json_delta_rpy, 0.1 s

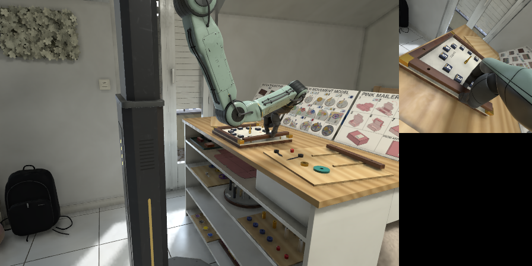R 554 157 58, 0 3 -100, 4 100 3, 6, tips 20 39 148, 21 74 150, 8 54 75, -13 51 67. Base. Camera -231 -804 371, 37 90 -25, 93 -38 0

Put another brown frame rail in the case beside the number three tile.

{"arm": {"position": {"x": 0.5, "y": -0.1, "z": -1.1}, "grip": 0.00, "thumb": {"thumb_x": 1.5, "thumb_y": -0.7, "thumb_z": -0.2}}}
